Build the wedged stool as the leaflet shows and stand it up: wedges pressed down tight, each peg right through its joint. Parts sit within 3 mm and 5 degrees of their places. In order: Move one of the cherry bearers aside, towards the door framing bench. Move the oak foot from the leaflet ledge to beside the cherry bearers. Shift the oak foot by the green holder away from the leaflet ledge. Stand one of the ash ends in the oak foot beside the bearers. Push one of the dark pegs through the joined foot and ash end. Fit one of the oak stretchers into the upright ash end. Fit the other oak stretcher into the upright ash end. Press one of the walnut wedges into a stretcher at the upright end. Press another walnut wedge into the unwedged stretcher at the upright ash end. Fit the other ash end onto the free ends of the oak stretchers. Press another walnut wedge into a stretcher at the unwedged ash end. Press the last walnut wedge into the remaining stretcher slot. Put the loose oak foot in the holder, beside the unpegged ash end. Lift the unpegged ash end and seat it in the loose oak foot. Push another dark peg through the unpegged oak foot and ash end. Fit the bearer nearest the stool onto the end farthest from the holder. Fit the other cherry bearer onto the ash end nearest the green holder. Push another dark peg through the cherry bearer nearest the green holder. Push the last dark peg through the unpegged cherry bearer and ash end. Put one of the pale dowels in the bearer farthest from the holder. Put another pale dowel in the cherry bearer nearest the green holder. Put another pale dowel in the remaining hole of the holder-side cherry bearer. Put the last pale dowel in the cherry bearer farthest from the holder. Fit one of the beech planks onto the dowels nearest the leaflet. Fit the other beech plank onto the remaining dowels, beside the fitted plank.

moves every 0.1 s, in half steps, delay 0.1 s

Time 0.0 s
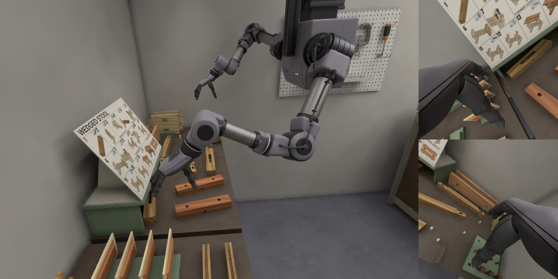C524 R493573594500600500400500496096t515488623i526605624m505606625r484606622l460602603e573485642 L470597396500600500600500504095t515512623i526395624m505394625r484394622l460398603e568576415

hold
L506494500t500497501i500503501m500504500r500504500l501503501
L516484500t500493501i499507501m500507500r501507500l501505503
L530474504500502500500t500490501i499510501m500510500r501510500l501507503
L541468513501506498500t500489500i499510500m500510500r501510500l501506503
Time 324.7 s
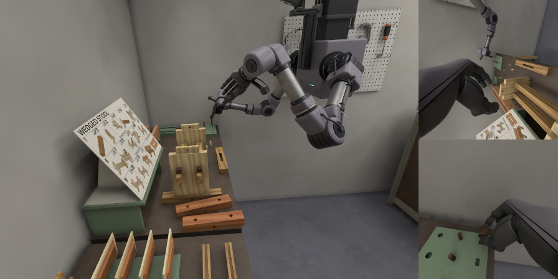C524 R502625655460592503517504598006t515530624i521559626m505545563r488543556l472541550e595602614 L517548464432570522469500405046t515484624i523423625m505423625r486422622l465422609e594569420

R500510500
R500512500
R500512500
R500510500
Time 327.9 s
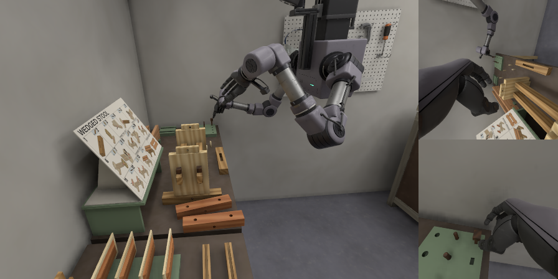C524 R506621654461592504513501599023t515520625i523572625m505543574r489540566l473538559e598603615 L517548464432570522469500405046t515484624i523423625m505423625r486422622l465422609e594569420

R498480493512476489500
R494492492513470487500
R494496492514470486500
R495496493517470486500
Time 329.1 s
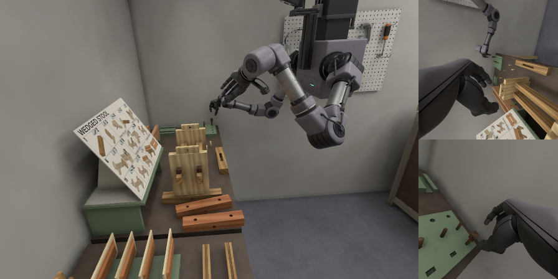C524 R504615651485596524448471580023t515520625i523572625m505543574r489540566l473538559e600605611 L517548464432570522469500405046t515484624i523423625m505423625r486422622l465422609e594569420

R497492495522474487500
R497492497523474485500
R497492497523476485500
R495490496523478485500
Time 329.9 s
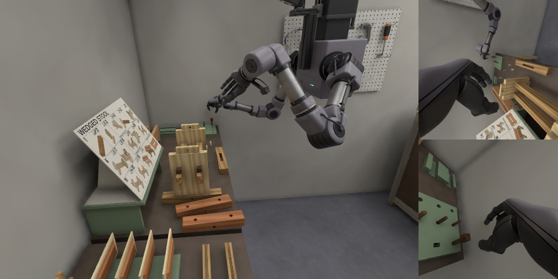C524 R502611650492584553417465543023t515520625i523572625m505543574r489540566l473538559e602607608 L517548464432570522469500405046t515484624i523423625m505423625r486422622l465422609e594569420

R497518487524478484500
R497528487524478484500
R497532485524478484500
R497532482524478484500
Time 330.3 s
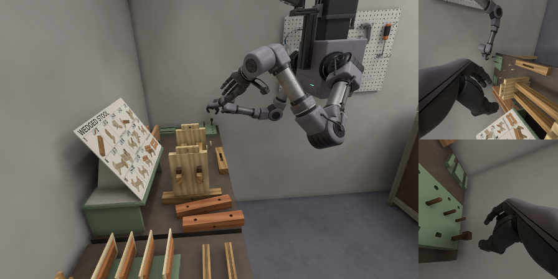C524 R502616648492574567407470522023t515520625i523572625m505543574r489540566l473538559e605608605 L517548464432570522469500405046t515484624i523423625m505423625r486422622l465422609e594569420

R498530480523478485500
R498528480522480487500
R499520486516486490500
R499512492509490495500
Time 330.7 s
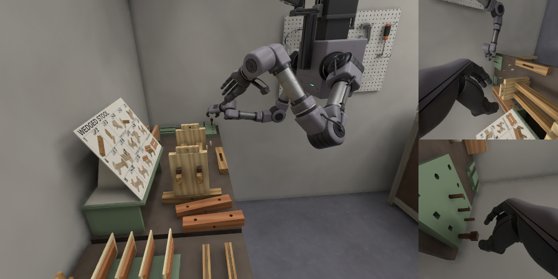C524 R501621644490564576403478505023t515520625i523572625m505543574r489540566l473538559e608610601 L517548464432570522469500405046t515484624i523423625m505423625r486422622l465422609e594569420

R500508497503494497500
R500504500501498498500
hold
hold
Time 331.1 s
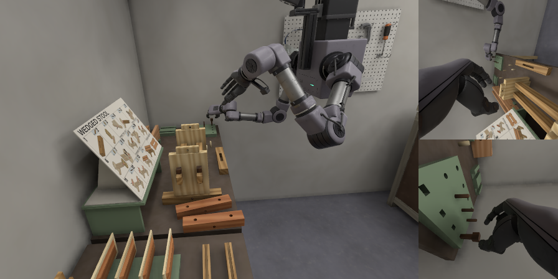C524 R501622644488562577402480502023t515520625i523572625m505543574r489540566l473538559e609610601 L517548464432570522469500405046t515484624i523423625m505423625r486422622l465422609e594569420

R499504507
R498510514497500500500
R497518526
R495526535
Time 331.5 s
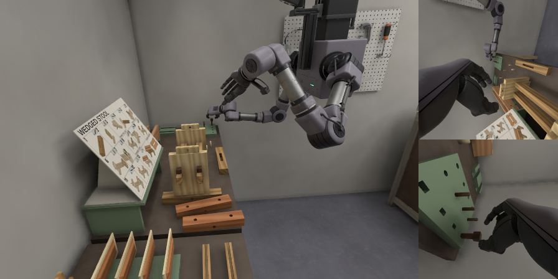C524 R501624647488563577402479502023t515520625i523572625m505543574r489540566l473538559e609610604 L517548464432570522469500405046t515484624i523423625m505423625r486422622l465422609e594569420

R494524532
R495520525
R497514516
R498510512
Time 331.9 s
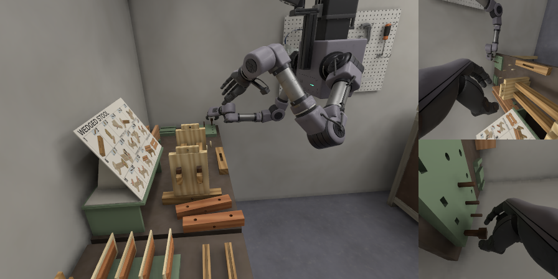C524 R500629652488563577402480502023t515520625i523572625m505543574r489540566l473538559e608609608 L517548464432570522469500405046t515484624i523423625m505423625r486422622l465422609e594569420

hold
R500502503
hold
hold
Rt500504499i500499500
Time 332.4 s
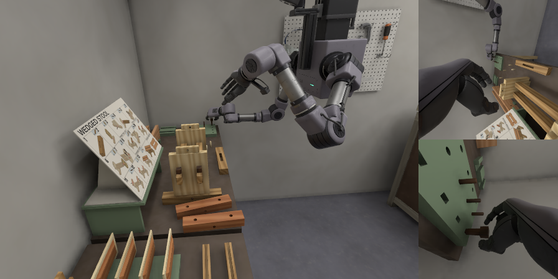C524 R499629653488563577402479502023t515520625i523572625m505543574r489540566l473538559e609609609 L517548464432570522469500405046t515484624i523423625m505423625r486422622l465422609e594569420

Rt500507499i499496500
Rt500506500
Ri499496500
Rt500503500i499496500
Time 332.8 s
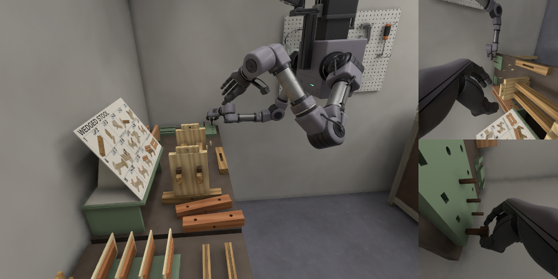C524 R500629653488563577402479502014t515526624i522568625m505543574r489540566l473538559e609609609 L517548464432570522469500405046t515484624i523423625m505423625r486422622l465422609e594569420

Rt500504500i499496500
Rt500504500i499496500
Rt500504500i499496500
Rt500504500i499496500
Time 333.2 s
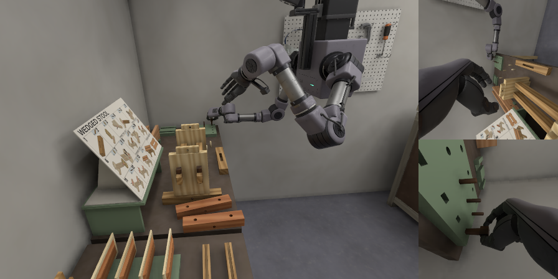C524 R500629653488563577402479502008t515530624i522563626m505543574r489540566l473538559e609609609 L517548464432570522469500405046t515484624i523423625m505423625r486422622l465422609e594569420

Rt500502500
Rt501507498i499493498m500500499r500500499
Rt502515495i499485494m500500497r500500497l500500498
Rt503521492i499480491
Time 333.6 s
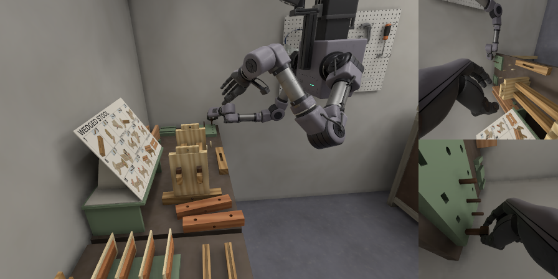C524 R499629653488563577402479502005t514532624i522561625m505543573r489540565l473538559e609609609 L517548464432570522469500405046t515484624i523423625m505423625r486422622l465422609e594569420

Rm500500497r500500497l500500497
Rt503521492i498480492m500500497r500500497
Rm500500497r500500497l500500498
Rt504520493m500500497r500500497l500500498
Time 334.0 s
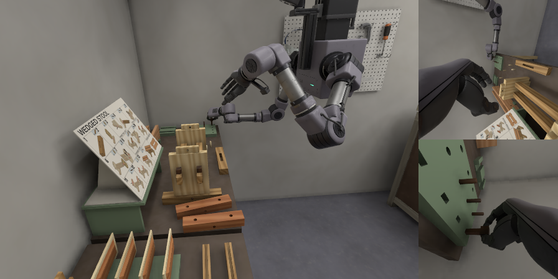C524 R499629653488563577402479502004t514533624i522561625m505544569r489540561l473538556e609609609 L517548464432570522469500405046t515484624i523423625m505423625r486422622l465422609e594569420

R500498500
R500490500m500500497r500501497l500501498
R500480500
R500466500m500500497r500501498l500501498
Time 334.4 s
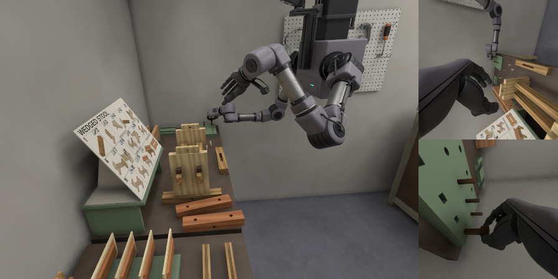C524 R499627653488563577402479502004t514533624i522561625m505544565r488541558l473539553e608609609 L517548464432570522469500405046t515484624i523423625m505423625r486422622l465422609e594569420

R501452498498500499500
R503448500494496498500m500501498r500501499l500501498
R506452500490492494500
R511464496485486490500
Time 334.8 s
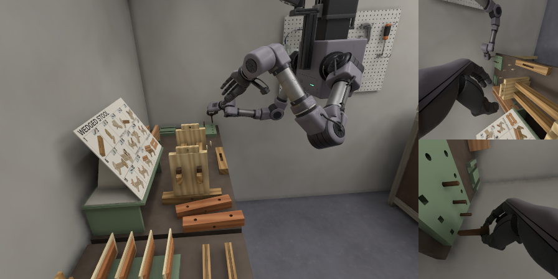C524 R500617653487567574402481500004t513533624i522561625m505544563r488542556l472540551e607608611 L517548464432570522469500405046t515484624i523423625m505423625r486422622l465422609e594569420

R512472486482478487500
R512480476483472486500
R510480469485470487500
R508480465486470488500
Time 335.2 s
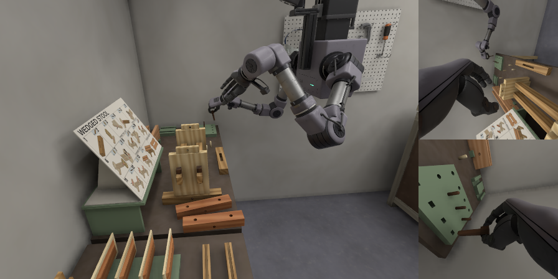C524 R502612648481576562402490482004t513533624i522561625m505545563r488542556l472540551e609607618 L517548464432570522469500405046t515484624i523423625m505423625r486422622l465422609e594569420

R508480460488466490500
R510480456491464492500
R512482455494464492500t506520493r500501499l500501500
R510490456494464492500
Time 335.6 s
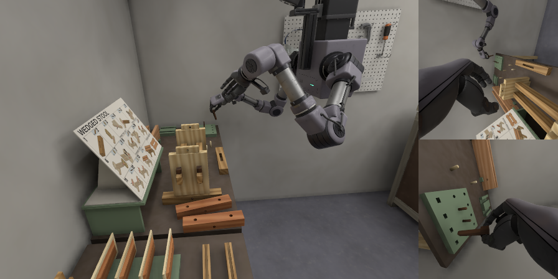C524 R504608638471581550410494457004t513533624i522561625m505545563r488542556l472540551e610605623 L517548464432570522469500405046t515484624i523423625m505423625r486422622l465422609e594569420

R508496460494466492500
R508502462494466492500
R508506462495464493500
R508506462495462496500
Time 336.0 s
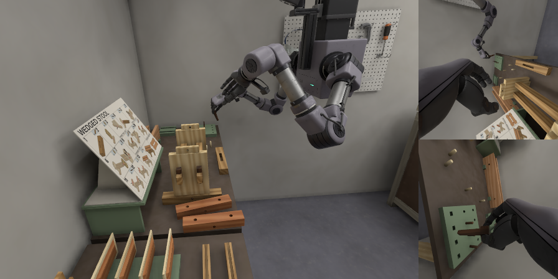C524 R506608629464585539424497435004t514533624i522561625m505545563r488543555l472541551e611604628 L517548464432570522469500405046t515484624i523423625m505423625r486422622l465422609e594569420

R509506461495464496500
R512504461495464496500
R515502460493464496500
R516500462494464498500
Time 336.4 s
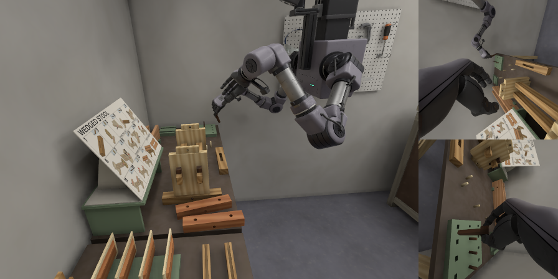C524 R508609619457587525445497417004t514533624i522561625m505545563r488543555l472541551e613602633 L517548464432570522469500405046t515484624i523423625m505423625r486422622l465422609e594569420

R518498460493464499500
R522498458493464499500
R523496460494464500500
R526494459493464502500
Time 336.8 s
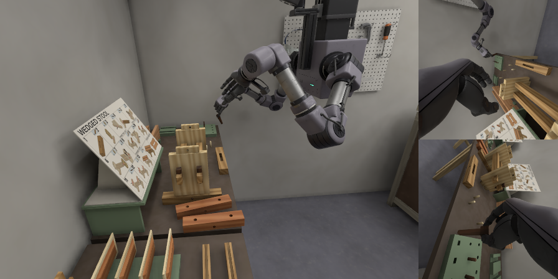C524 R513608609452587509470494405004t514533624i522561625m505545563r488543555l472541551e614599637 L517548464432570522469500405046t515484624i523423625m505423625r486422622l465422609e594569420

R528494458490464502500
R528492463490466502500
R527490465493470502500
R522492474494478500500
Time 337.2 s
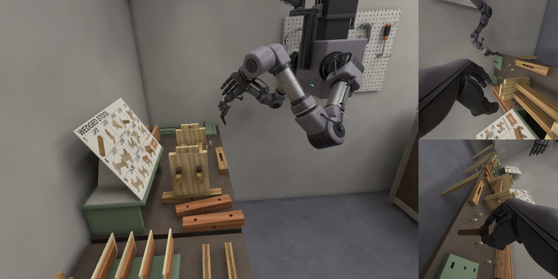C524 R519606600450586492496488401004t514533624i522561625m505545563r488543555l472541551e615597642 L517548464432570522469500405046t515484624i523423625m505423625r486422622l465422609e594569420

R513496485494486500500
R505498494497492500500
hold
hold
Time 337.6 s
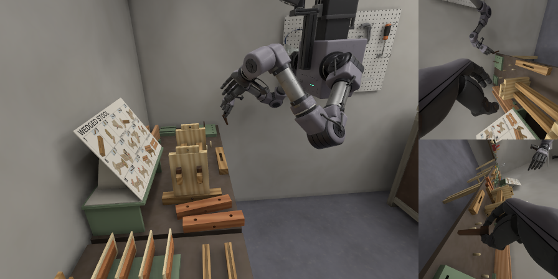C524 R521606597450586486503486401004t514533624i522561625m505545563r488543555l472541551e615596643 L517548464432570522469500405046t515484624i523423625m505423625r486422622l465422609e594569420

hold
Rt506520493 B500499501
B502496506
B505491516
B508484528
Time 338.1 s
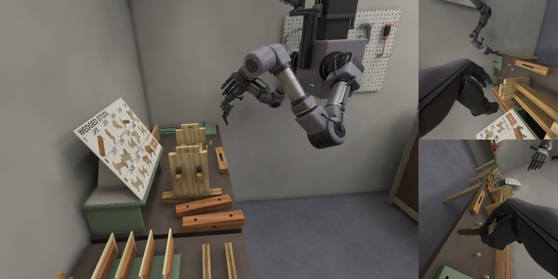C524 R520606597450586486504486401005t515533624i522561625m505545563r488543555l472541551e611596644 L517548463432570521470500405046t515484624i523423625m505423625r486422622l465422609e596569421

B510478539
B513472550
B517468559
B519464566
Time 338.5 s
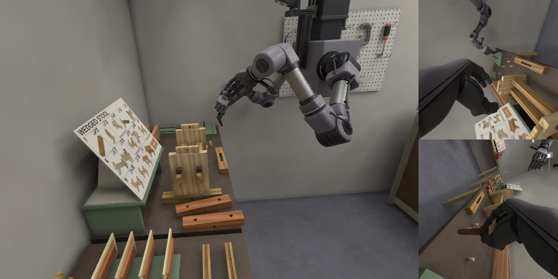C524 R508606590453586480516486402005t515533624i522561625m505545563r488543555l472541551e590596649 L523548457430570512483500402046t515484624i523423625m505423625r486422622l465422609e607569426

B520462570
B522459575
B522459575
B523458578
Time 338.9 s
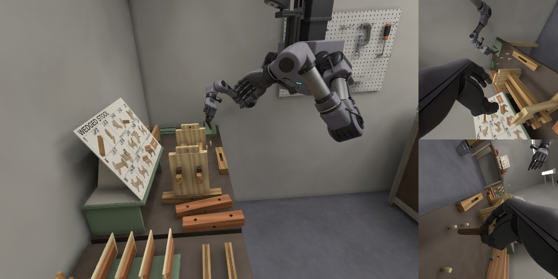C524 R489606575458586470537486408005t515533624i522561625m505545563r488543555l472541551e556596651 L532548449429570497504500400046t515484624i523423625m505423625r486422622l465422609e622569437

B522459575
B521461572
B519465566
B516469558
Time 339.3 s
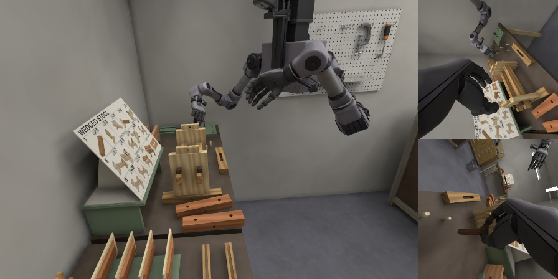C524 R474606556466586461557486419005t515533624i522561625m505545563r488543555l472541551e523596645 L544548443431570481527500404046t515484624i523423625m505423625r486422622l465422609e635569451

B514473550
B511478540
B508483529
B504490518
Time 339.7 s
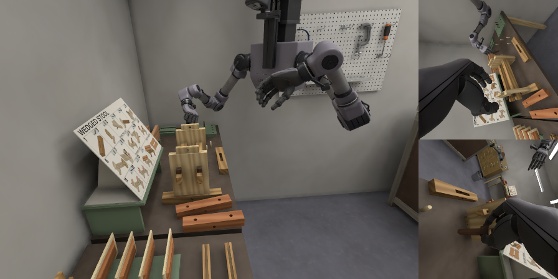C524 R467606542472586457568486428005t515533624i522561625m505545563r488543555l472541551e505596638 L553548440435570471540500408046t515484624i523423625m505423625r486422622l465422609e640569460

B501496507
hold
hold
hold
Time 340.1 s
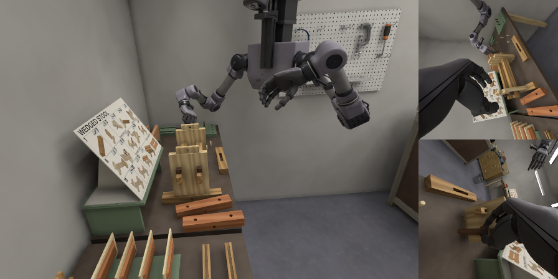C524 R466606541473586456569486429005t515533624i522561625m505545563r488543555l472541551e503596638 L554548440435570470542500409046t515484624i523423625m505423625r486422622l465422609e641569461

hold
R501496498497496500500
R503492497496490499500
R505486494493482499500
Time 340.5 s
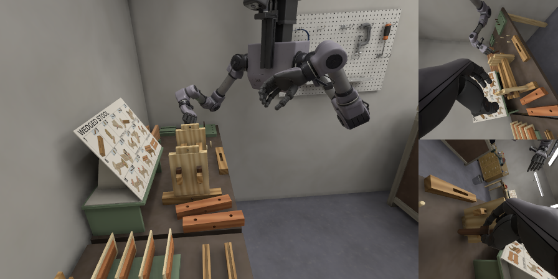C524 R466605540475585454572484432005t515533624i522561625m505545563r488543555l472541551e502595638 L554548440435570470542500409046t515484624i523423625m505423625r486422622l465422609e641569461

R509480489489476501500
R512474489486472501500
R511468491483470499500
R509462492481470497500
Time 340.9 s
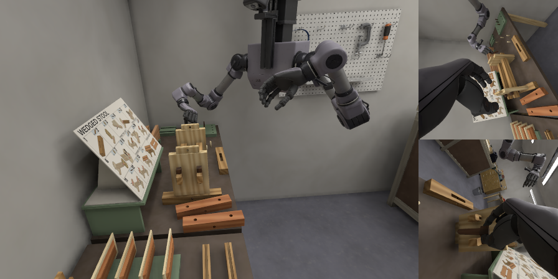C524 R469599537485579441584479450005t515533624i522561625m505545563r488543555l472541551e497592638 L554548440435570470542500409046t515484624i523423625m505423625r486422622l465422609e640569461

R509460492480472499500
R513464490479474500500
R520470488476472501500
R528484482476472501500
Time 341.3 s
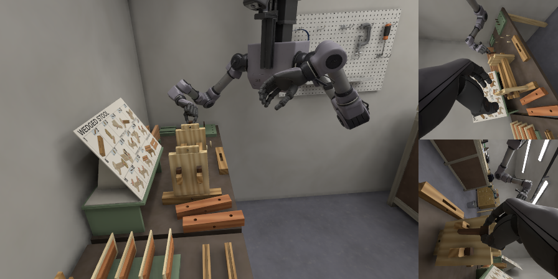C524 R473591535499568427592473473005t515533624i522561625m505545563r488543555l472541551e493589636 L554548440435570470542500409046t515484624i523423625m505423625r486422622l465422609e640569461

R536498473477474502500
R536510463481480505500
R529516459485484503500
R518518466492490501500
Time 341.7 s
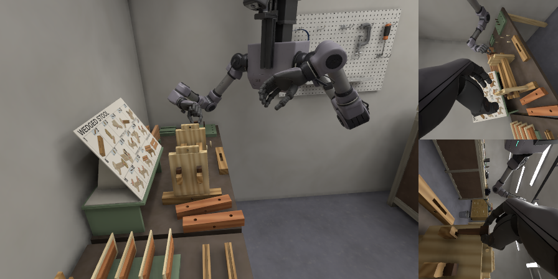C524 R480592527510557418596472493005t515533624i522561625m505545563r488543555l472541551e497595626 L554548440436570470542499409046t515484624i523423625m505423625r486422622l465422609e640569461

R511516475
R506508487
R501502496
hold
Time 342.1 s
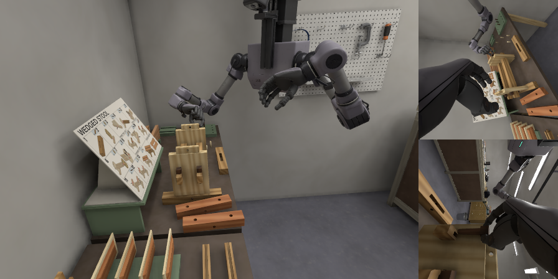C524 R482594524511556418596472494005t515533624i522561625m505545563r488543555l472541551e500597621 L554548440435570470542500409046t515484624i523423625m505423625r486422622l465422609e640569461

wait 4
R502500501
hold
hold
hold
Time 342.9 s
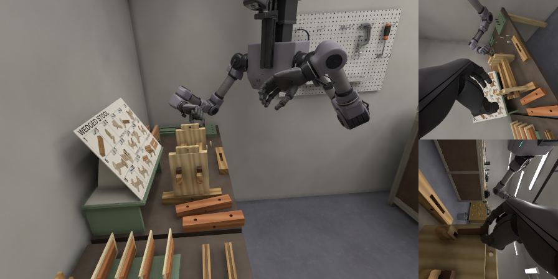C524 R482594524511556418596472494005t515533624i522561625m505545563r488543555l472541551e500597621 L554548440435570470542500409046t515484624i523423625m505423625r486422622l465422609e640569461

R498500499499498502500
R498500496499498504500
R501502493499498504500
R502502491498498506500
R501500493499498504500
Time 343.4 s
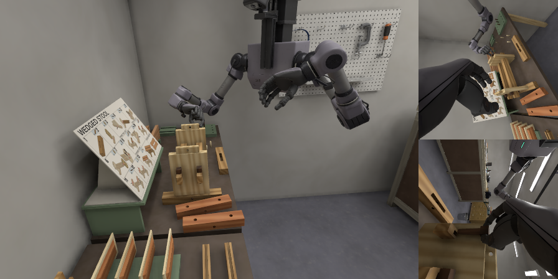C524 R482594523511555417597475496005t515533624i522561625m505545563r488543555l472541551e500598619 L554548440435570470542500409046t515484624i523423625m505423625r486422622l465422609e640569461

R498500496499498502500
R498504499
R500506500
R500508500
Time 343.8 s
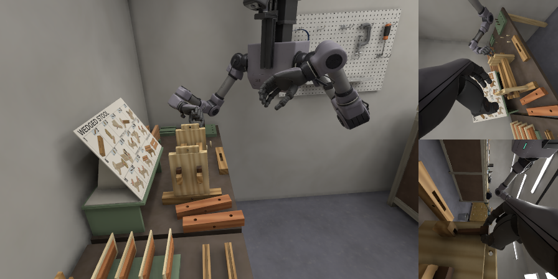C524 R482594522511555417597476497005t515533624i522561625m505545563r488543555l472541551e501598618 L554548440435570470542500409046t515484624i523423625m505423625r486422622l465422609e640569461

R500510500
R501510498
R501512498
R500512500
